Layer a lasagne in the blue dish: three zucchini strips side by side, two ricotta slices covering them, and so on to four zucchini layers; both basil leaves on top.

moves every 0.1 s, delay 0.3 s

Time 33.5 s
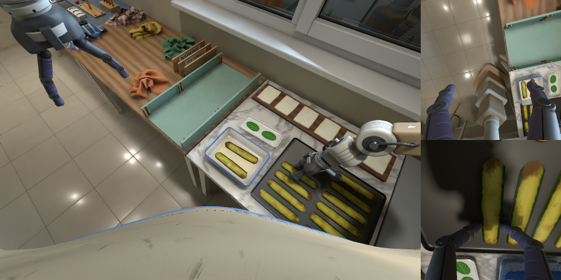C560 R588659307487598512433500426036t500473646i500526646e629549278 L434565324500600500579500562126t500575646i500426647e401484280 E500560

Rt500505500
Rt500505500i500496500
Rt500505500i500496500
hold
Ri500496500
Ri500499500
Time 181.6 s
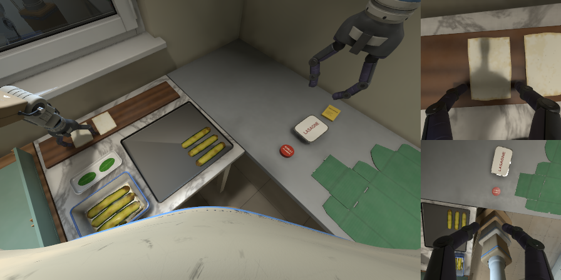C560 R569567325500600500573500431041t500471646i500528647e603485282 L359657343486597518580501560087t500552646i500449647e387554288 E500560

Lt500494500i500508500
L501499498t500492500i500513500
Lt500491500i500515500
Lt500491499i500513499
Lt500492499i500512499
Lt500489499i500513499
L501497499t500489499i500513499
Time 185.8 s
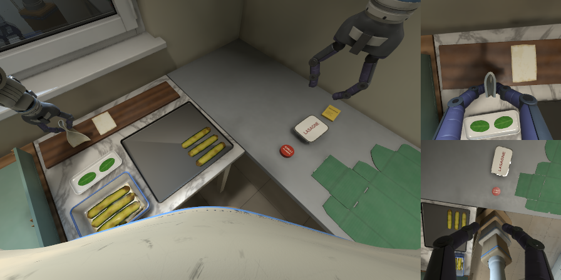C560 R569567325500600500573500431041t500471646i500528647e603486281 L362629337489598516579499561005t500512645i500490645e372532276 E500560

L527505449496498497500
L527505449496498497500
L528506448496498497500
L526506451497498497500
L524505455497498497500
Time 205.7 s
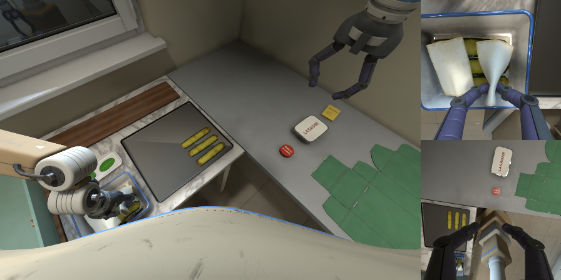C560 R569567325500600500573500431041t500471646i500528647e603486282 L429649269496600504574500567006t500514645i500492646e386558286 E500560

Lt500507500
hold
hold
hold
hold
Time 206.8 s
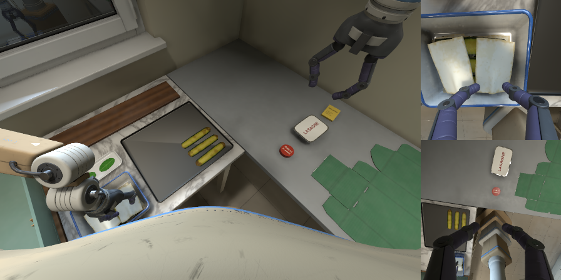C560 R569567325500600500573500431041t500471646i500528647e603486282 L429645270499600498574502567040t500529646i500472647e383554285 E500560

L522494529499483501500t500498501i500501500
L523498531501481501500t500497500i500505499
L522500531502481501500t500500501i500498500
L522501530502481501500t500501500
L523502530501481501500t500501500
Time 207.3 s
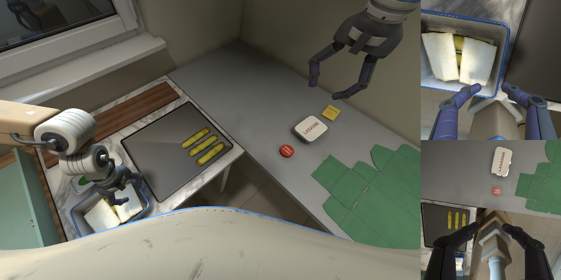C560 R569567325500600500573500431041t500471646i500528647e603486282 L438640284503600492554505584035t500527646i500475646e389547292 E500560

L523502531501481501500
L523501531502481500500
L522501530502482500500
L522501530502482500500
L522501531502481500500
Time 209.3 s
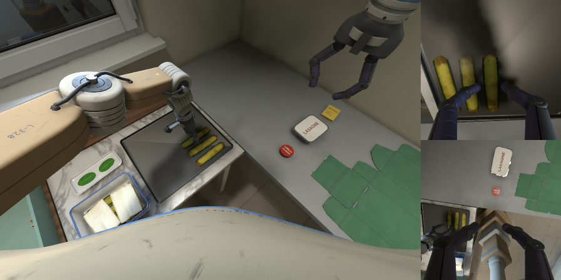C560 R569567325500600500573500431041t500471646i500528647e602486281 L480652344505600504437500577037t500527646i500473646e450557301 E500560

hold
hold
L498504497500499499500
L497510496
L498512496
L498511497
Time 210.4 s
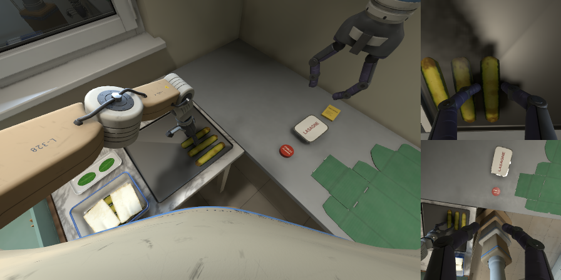C560 R569567325500600500573500431041t500471646i500528647e602486281 L480659344505600504436500577037t500527646i500473646e456561297 E500560

hold
Lt500495500i500510500
hold
Li500504500
Lt500495500i500504500
Lt500495500
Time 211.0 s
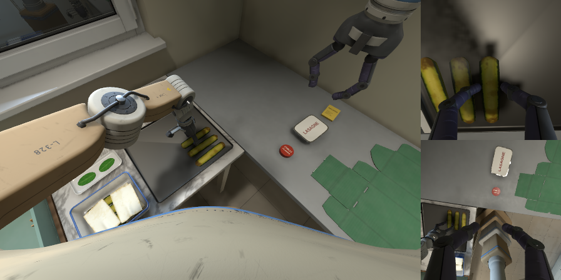C560 R569567325500600500573500431041t500471646i500528647e602486282 L480659344505600504436500577028t500524646i500479646e457562297 E500560

Lt500498500i500501500
Lt500497499i500506499
L499500496500501499500t500493498i500511497
Lt500491497i500513495
Lt500492498i500511496
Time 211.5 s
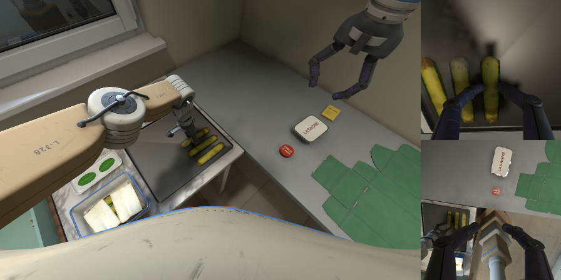C560 R569567325500600500573500431041t500471646i500528647e602486282 L480659344505600504436500577022t500520646i500482646e457562297 E500560

L498498496i500506498
Lt500496499i500505499
Lt500495499i500506499
Li500507498
hold
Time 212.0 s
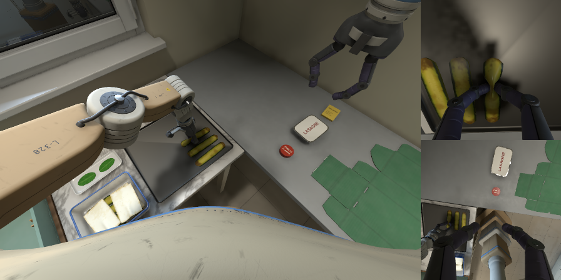C560 R569567325500600500573500431041t500471646i500528647e602486281 L480660344506600504437500578005t500513644i500491644e456562297 E500560

L498497497t500494498i500508497
hold
L498498497
hold
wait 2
L497492495
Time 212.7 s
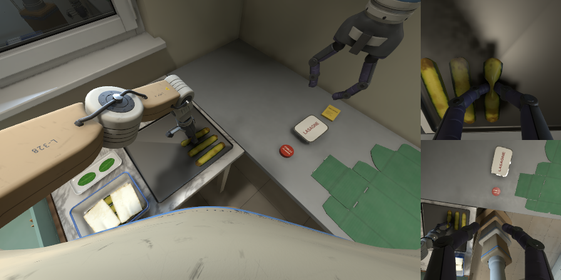C560 R569567325500600500573500431041t500471646i500528647e602486281 L480659344506600504437500577004t500513645i500491644e456561297 E500560

L495484494
L492474493
L490467490
L487459487500499500500
L482458482499499501500
L474465476498499501500
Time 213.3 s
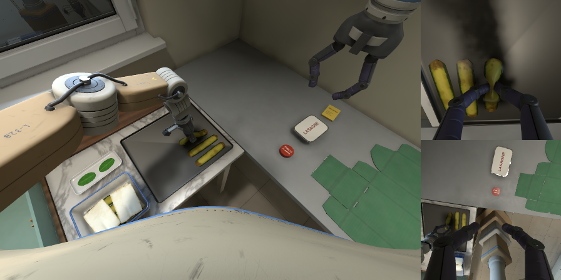C560 R569567325500600500573500431041t500471646i500528647e603486281 L478650341506600505437500577004t500513645i500491644e440555304 E500560

L467474470498499501500e456481500
L462484465498498501500e458479498
L461493463497498501500e461484494
L460497462497498501500e460495489
L461499463498498502500e462494487
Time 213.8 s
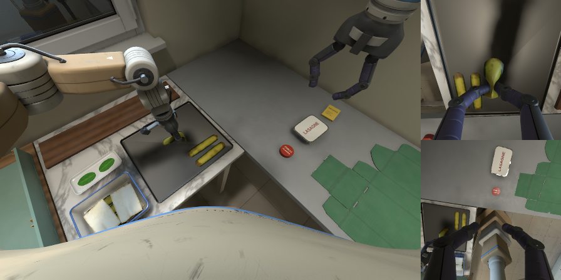C560 R569567325500600500573500431041t500471646i500528647e603486281 L464634329504600505435499576004t500513645i500492644e416544305 E500560

L461500464498498502500e465491486
L460500463e465492483
L462499463498499501500e465499479
L463499465498498502500e467500478
L465500468498498502500
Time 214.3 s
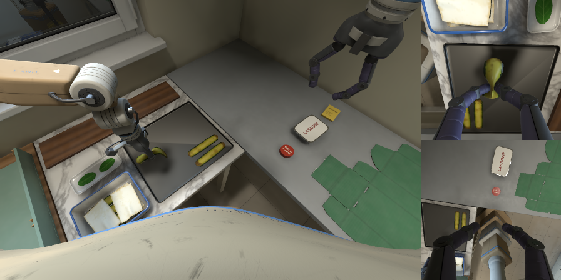C560 R569567325500600500573500431041t500471646i500528647e603486282 L442634310502600503432499573004t500513645i500491644e395540297 E500560

L468499470
L475499476499499501500
L482499483
L491499491
L498499496
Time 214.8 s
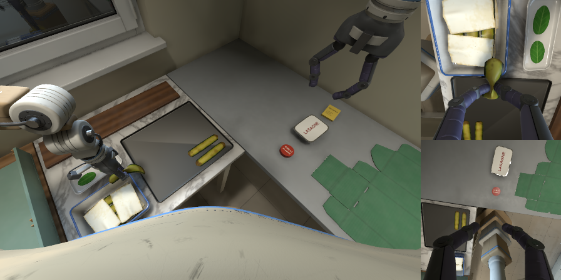C560 R569567325500600500573500431041t500471646i500528647e603486282 L425633294500600501430499572004t500513645i500491644e379540285 E500560

hold
hold
hold
hold
hold
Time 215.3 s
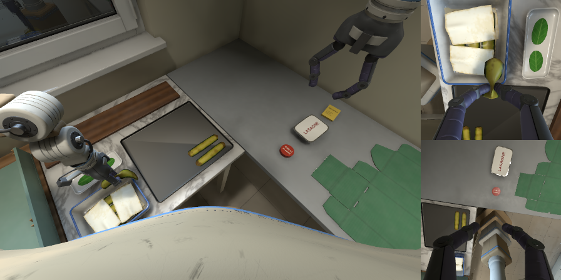C560 R569567325500600500573500431041t500471646i500528647e603486282 L423634292500600501430499571004t500513645i500491644e377540282 E500560

hold
hold
hold
L494504493
L488510488
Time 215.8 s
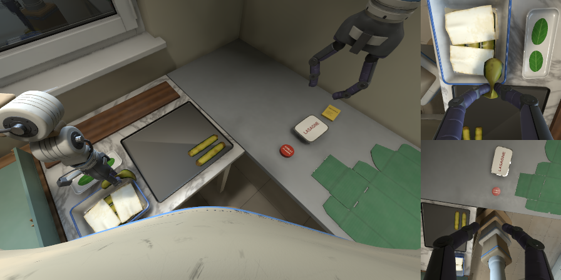C560 R569567325500600500573500431041t500471646i500528647e603486282 L423634292500600501430499571004t500513645i500491644e377540282 E500560

L484513483
L482514481
L480513480
L479511479499499500500
L480509479
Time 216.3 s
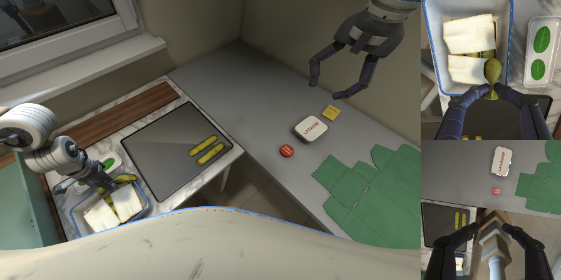C560 R569567325500600500573500431041t500471646i500528647e603486282 L417639286500600500430500571004t500513645i500491644e372543275 E500560

L481509479
L484511482
L487513486
L493512492
L497510496t500494498
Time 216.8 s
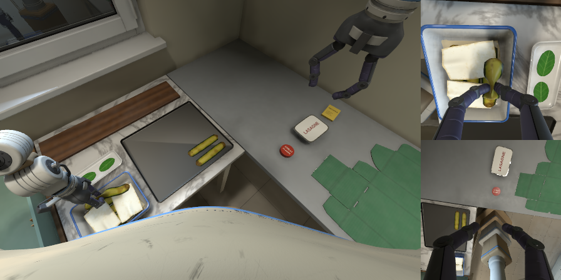C560 R569567325500600500573500431041t500471646i500528647e603486282 L406646275500600499429500571004t500512645i500491644e364544260 E500560

L500506499t500496499i500504499
L501501499t500501500i500497501
Lt500505501i500492502
Lt500505501i500492502
hold
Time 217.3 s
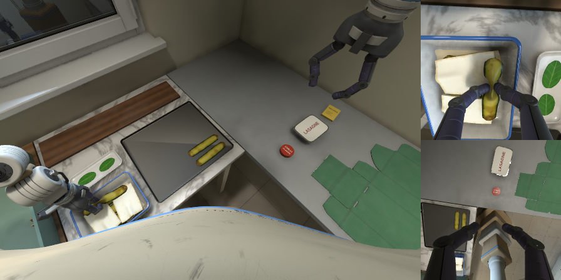C560 R569567325500600500573500431041t500471646i500528647e603486282 L404651274500600499429500571005t500513645i500491645e364546258 E500560

hold
hold
hold
L507488505
L515478511e506494518
L525475518500501500500e512493532
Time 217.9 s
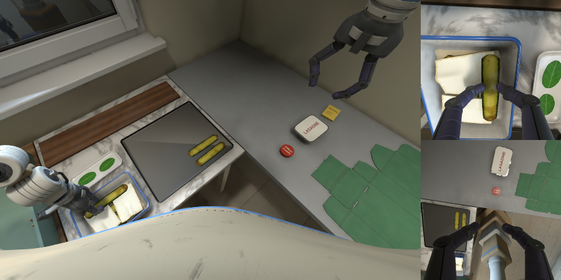C560 R569567325500600500573500431041t500471646i500528647e603486282 L404651274500600499429500571018t500517646i500483647e364545258 E500560

L533476524t500506500i500494500
L539484527500501500500t500510500i500490500
L543492529501502499500t500508500
L545498528501502499500i500495500
L545501529501502499500
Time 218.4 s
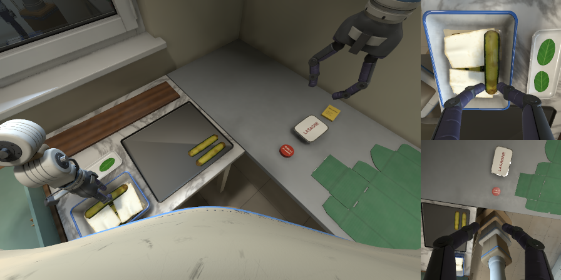C560 R569567325500600500573500431041t500471646i500528647e603486282 L418640285500600500430500572027t500523646i500479647e372544275 E500560

L546502529501502499500
L546502529501502499500e543503531
L544502528501502499500e542501526
L545502530501502499500
L545502530502502499500
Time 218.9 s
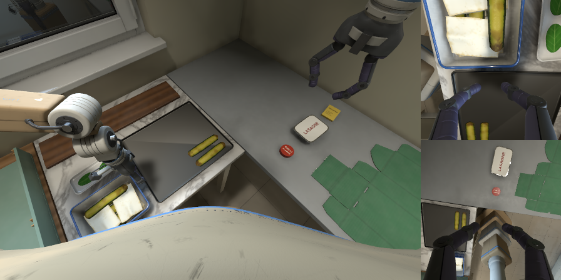C560 R569567325500600500573500431041t500471646i500528647e603486282 L441641300502600501433500574036t500527646i500474647e393546295 E500560

L544501529502502499500
L543501528502502498500
L543502528
L542503528501502499500
L543504529502502499500
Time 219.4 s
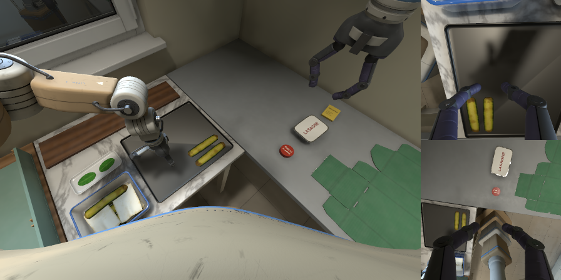C560 R569567325500600500573500431041t500471646i500528647e603486282 L465643317504600503436500577036t500527646i500474647e417548305 E500560

L538508526502502499500
L532513521
L518516513
L507516506502500499500
L500510502
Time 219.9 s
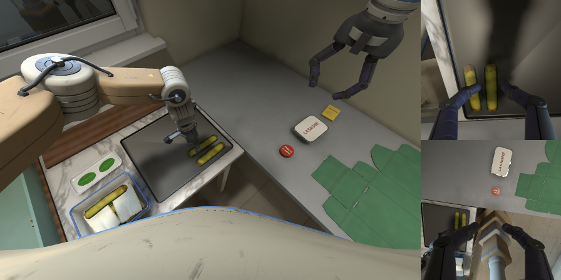C560 R569567325500600500573500431041t500471646i500528647e602486281 L487647331505600503438501579036t500527646i500474647e443551304 E500560

hold
hold
hold
hold
hold
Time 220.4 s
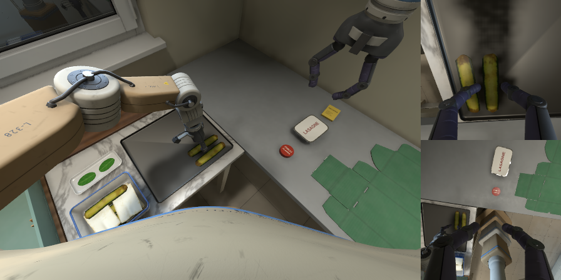C560 R569567325500600500573500431041t500471646i500528647e603486281 L489652333506600504438500579036t500527646i500474647e447554303 E500560

L497499498
hold
hold
hold
L498504498
L498510498500501500500
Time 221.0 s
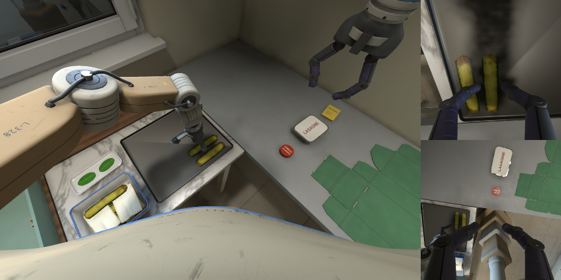C560 R569567325500600500573500431041t500471646i500528647e603486281 L489652333506600505438500579036t500527646i500474647e447555303 E500560

L498513498
L498511499
L499508499
L499506498
L499503498
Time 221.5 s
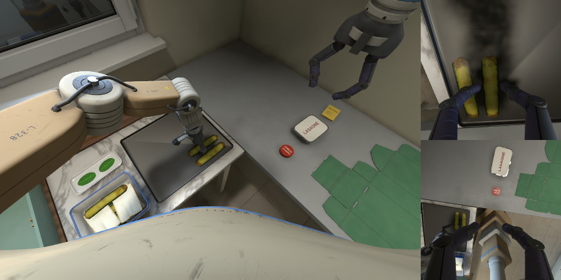C560 R569567325500600500573500431041t500471646i500528647e603486281 L488657333505600504439500579036t500527646i500474647e449558301 E500560

hold
hold
Lt500495500i500505500
hold
Lt500495500
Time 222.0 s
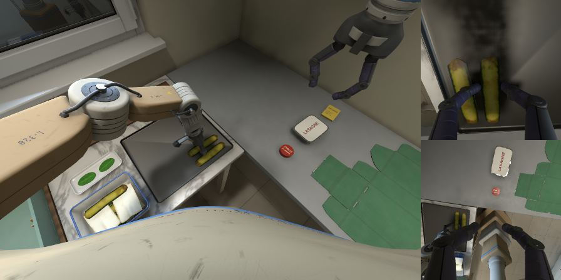C560 R569567325500600500573500431041t500471646i500528647e602486282 L488659333506600504439500579036t500527646i500474646e450559301 E500560

Lt500495500i500505500
Lt500495500i500505500
hold
Lt500498499i500502499
Lt500494498i500507498
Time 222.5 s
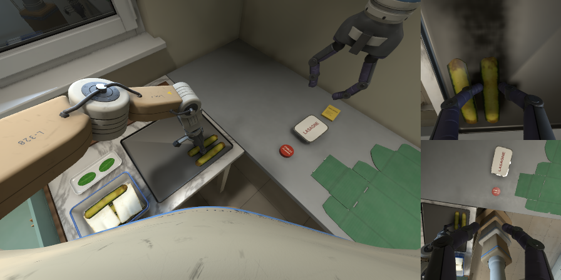C560 R569567325500600500573500431041t500471646i500528647e602486282 L488659333505600505439500579025t500521646i500479647e450559301 E500560

Lt500491497i500512496
Lt500491497i500512496
Lt500494498i500509497
Lt500496499i500506498
hold
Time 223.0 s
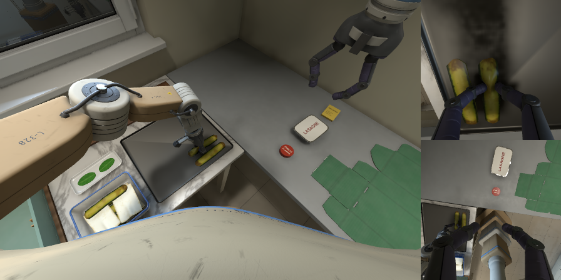C560 R569567325500600500573500431041t500471646i500528647e602486281 L488660333505600505439500579006t500512644i500489643e450559300 E500560

Lt500496499
L498497499i500506498
Lt500495499
Li500507498
hold
Lt500495498
L499497498i500508497
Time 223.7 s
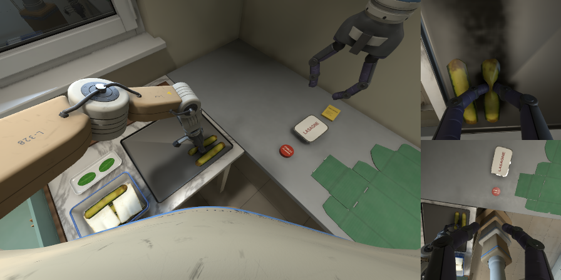C560 R569567325500600500573500431041t500471646i500528647e602486281 L488659333505600504439500579004t500511645i500490644e450559300 E500560

L498492497t500494498
L496485496
L494476494
L491468492i500509497
L486462488499500501500e478475511
L481459483498499502500e474472509
L475466476497498502500
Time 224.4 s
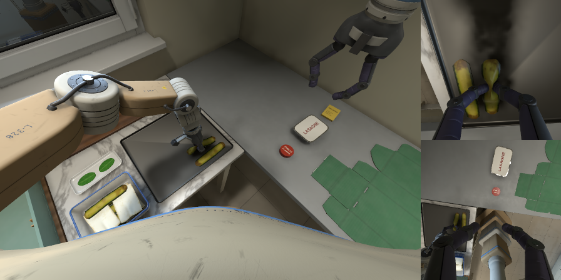C560 R569567325500600500573500431041t500471646i500528647e602486281 L487652332506600505439499579004t500510645i500489645e442553304 E500560

L469473469496498503500
L466484464496498503500e471485501
L465491462496497503500e471487499
L464497461496497503500e475487498
L464499460496498504500e477490497
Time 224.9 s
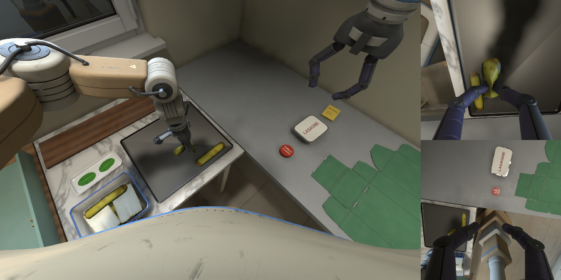C560 R569567325500600500573500431041t500471646i500528647e603486282 L475635320502600502437500578004t500510645i500490645e425542307 E500560

L464499459496498504500t500493497e476497495
L464500460496497504500e474503493
L465500461497497503500e480496494
L465500461497498503500e482493494
L468499464497498503500e482495494
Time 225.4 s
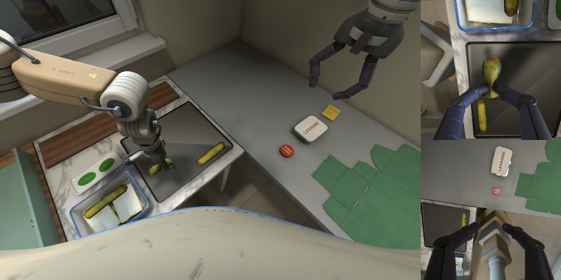C560 R569567325500600500573500431041t500471646i500528647e603486282 L456634300497600497434500575004t500510645i500490645e411539304 E500560

L472499468497498503500e484499494
L478499475e487502494
L484499482e489503494
L491499489499500501500e494504496
Le498501499
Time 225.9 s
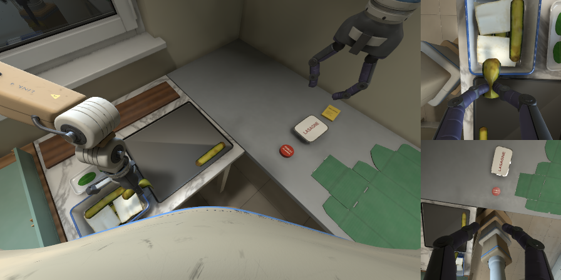C560 R569567325500600500573500431041t500471646i500528647e603486282 L439634281492599492431500572004t500510645i500490645e402537301 E500560

hold
hold
hold
hold
L501499500
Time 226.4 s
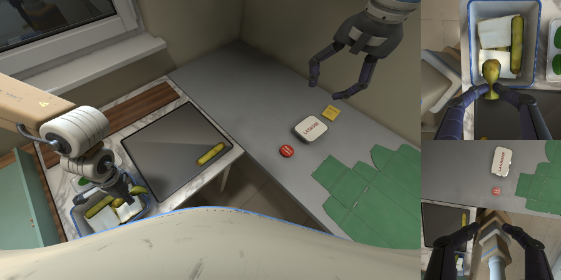C560 R569567325500600500573500431041t500471646i500528647e603486282 L436634278491599491431500572004t500510645i500490645e400538300 E500560

hold
L501499499
hold
hold
hold
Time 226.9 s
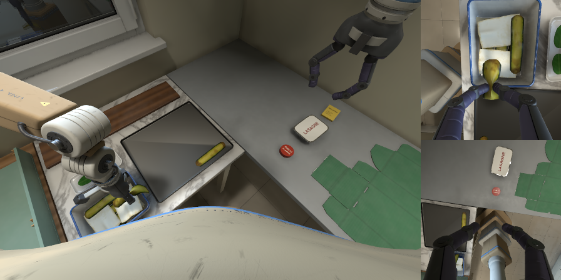C560 R569567325500600500573500431041t500471646i500528647e603486282 L436634278491599491431500572004t500510645i500490645e400538301 E500560

hold
hold
hold
hold
hold
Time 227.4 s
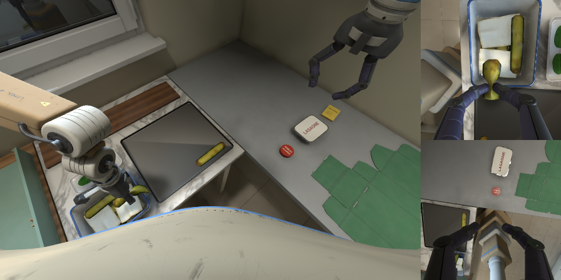C560 R569567325500600500573500431041t500471646i500528647e603486282 L436634278491599491431500572004t500510645i500490645e400538301 E500560

L494504493
L487510487
L483513483
L481514481500500501500
L480513480
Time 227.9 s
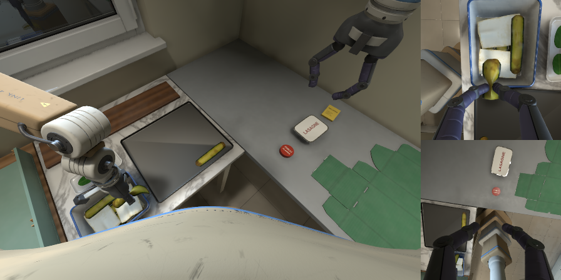C560 R569567325500600500573500431041t500471646i500528647e603486282 L434636276491599491431500572004t500510645i500490645e398541299 E500560

L479511479
L478510478
L479510478499499500500e473513473
L483512481e476514473
L487513486e482515474
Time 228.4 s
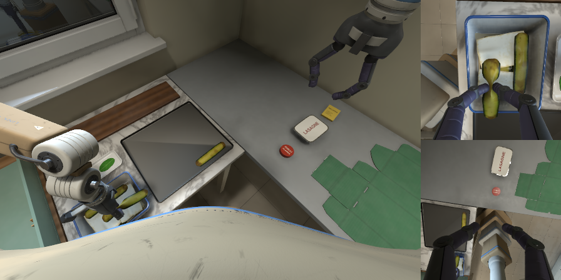C560 R569567325500600500573500431041t500471646i500528647e603486282 L424643266490599491431500572004t500510645i500490645e387548291 E500560

L492513492e488512481
L496511496e494509487
Lt500497499i500506498e498504494
L501500499t500503500i500499500
L501499499t500507501i500494501
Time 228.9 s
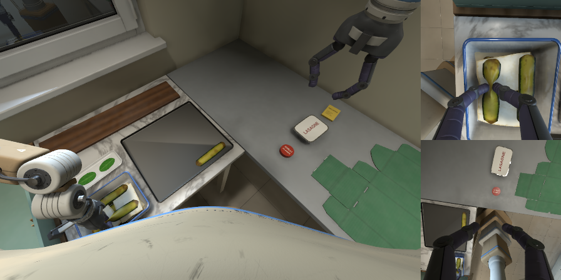C560 R569567325500600500573500431041t500471646i500528647e603486282 L417650259490599490430500572004t500510645i500490645e378555279 E500560

Lt500507501i500493502
hold
Li500497501
Li500499500
hold
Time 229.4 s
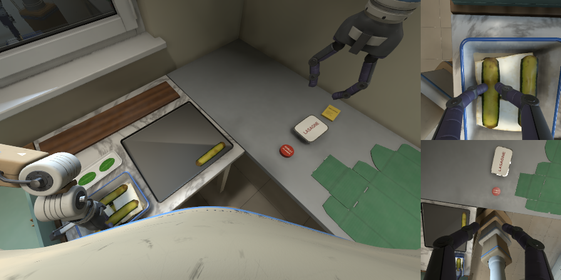C560 R569567325500600500573500431041t500471646i500528647e603486282 L417651259490599490430500572016t500517646i500485646e378555279 E500560

hold
L507489505498500501500
L515479512497500502500
L524474519496501502500
L531476524496501501500t500506500i500494500e537478538
L537483528499501499500t500509500i500491500e539478534
